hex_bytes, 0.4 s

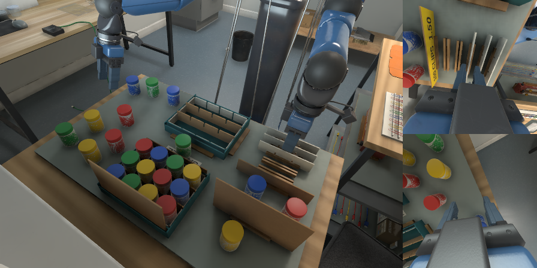R -287 433 637, -21 96 -20, -68 0 73, 62. L 256 462 408, 0 100 0, 53 0 85, 19. Base. Camera 546, 3 73 69, 100 -4 0

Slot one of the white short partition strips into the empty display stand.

8008008008008008005728077F19E0800800800FEE800800800
